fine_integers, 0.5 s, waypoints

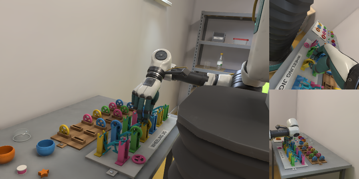R 325 -219 89, 0 9 -100, 1 100 9, 17, tips 14 31 124, 24 63 125, 7 63 125, -10 41 65, -21 39 59. Base. Camera 93 383 359, 41 -87 -26, -89 -45 10
32486,-21864,8864,197,31370,1424,1743,1448,3075,12434,2362,6309,12538,670,6327,12535,-974,4122,6505,-2125,3881,5860,0,0,0

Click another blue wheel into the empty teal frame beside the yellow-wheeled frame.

38627,-24467,11581,140,30521,997,1738,1446,3014,12441,2362,6319,12546,677,6298,12545,-974,4019,6570,-2097,3884,5884,-18,-47,2
